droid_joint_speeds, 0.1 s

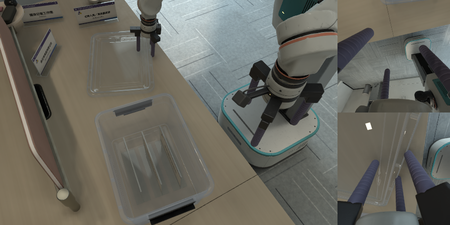R joints 133 4 -11 100 17 -32 43, 618 -356 16, 9 -4 -100, -79 -60 -5, 68. L joints 156 7 -8 74 27 -98 20, 635 361 392, 0 0 -100, 0 -100 0, 116. Torso joints 629. Camera 997 566 949, -26 -50 -83, -88 48 -1

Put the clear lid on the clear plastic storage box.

[0.02, -0.03, 0.00, 0.06, -0.02, 0.11, -0.03, 0.76, 0.01, 0.00, 0.00, 0.01, 0.00, 0.00, 0.00, 0.00, 0.000]
